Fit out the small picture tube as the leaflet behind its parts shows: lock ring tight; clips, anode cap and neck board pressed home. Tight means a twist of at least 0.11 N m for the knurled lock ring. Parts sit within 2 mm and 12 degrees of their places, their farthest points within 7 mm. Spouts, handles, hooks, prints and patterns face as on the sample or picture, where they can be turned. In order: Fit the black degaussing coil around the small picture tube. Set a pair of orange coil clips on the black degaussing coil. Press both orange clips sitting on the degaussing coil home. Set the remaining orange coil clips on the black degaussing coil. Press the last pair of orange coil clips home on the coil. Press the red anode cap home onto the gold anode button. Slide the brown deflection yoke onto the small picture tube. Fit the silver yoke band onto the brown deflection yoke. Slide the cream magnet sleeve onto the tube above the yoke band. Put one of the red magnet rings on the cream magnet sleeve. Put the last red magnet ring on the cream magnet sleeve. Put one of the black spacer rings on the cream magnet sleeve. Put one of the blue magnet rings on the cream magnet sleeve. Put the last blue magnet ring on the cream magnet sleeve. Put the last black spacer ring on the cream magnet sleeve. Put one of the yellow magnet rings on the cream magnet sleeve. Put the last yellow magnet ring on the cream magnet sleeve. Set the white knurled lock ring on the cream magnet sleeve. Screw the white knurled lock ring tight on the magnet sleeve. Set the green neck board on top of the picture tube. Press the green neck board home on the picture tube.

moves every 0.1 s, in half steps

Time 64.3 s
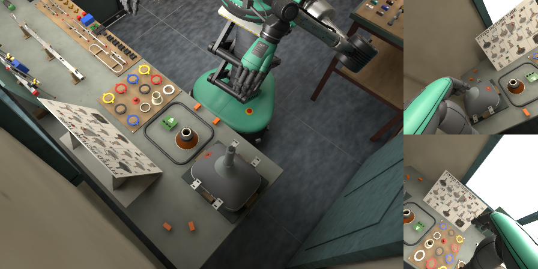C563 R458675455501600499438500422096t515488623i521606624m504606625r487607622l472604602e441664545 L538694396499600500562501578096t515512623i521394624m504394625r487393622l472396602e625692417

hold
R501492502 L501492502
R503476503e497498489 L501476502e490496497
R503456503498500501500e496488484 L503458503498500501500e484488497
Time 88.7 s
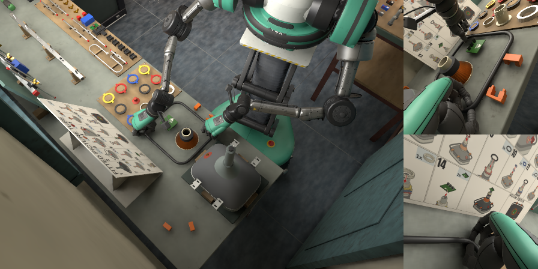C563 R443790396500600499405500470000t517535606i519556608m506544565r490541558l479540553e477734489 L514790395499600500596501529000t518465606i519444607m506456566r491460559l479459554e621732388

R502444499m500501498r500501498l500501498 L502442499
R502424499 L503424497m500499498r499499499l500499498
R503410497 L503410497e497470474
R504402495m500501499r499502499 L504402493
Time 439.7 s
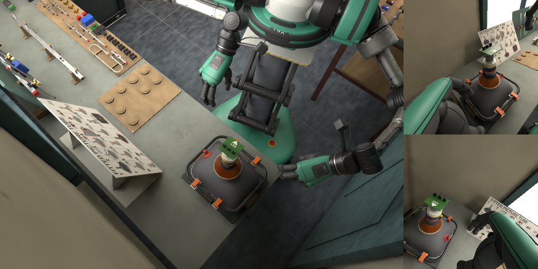C563 R515700384510599490432500427060t515509625i523584626m506584626r490540566l478539559e460659460 L571721334478588542589501545062t515492624i524415626m506415625r490459566l479461560e661703380

done
